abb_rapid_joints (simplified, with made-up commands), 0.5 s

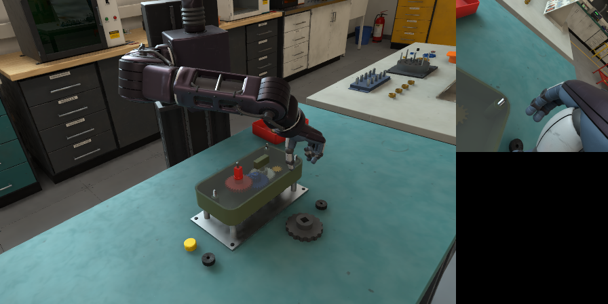R joints 102 14 -105 73 133 -57 -53, 510 83 121, 0 -1 -100, -16 99 -1, 44, tips 12 13 104, 20 69 106, 6 70 105, -8 34 55, -18 33 50. Torso joints 603. Camera 1030 -274 518, -81 29 -51, 37 93 -6
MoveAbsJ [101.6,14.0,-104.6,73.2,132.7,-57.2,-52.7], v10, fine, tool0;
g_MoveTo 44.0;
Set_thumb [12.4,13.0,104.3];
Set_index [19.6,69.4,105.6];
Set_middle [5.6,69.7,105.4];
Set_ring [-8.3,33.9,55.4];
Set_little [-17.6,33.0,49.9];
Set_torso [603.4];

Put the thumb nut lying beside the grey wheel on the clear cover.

MoveAbsJ [93.6,5.2,-106.5,60.0,130.2,-51.1,-51.6], v200, fine, tool0;
g_MoveTo 33.3;
Set_thumb [12.4,16.1,104.3];
Set_index [19.6,63.0,105.5];
Set_middle [5.6,62.5,105.4];
Set_ring [-8.3,33.9,54.5];
Set_little [-17.4,33.0,50.1];
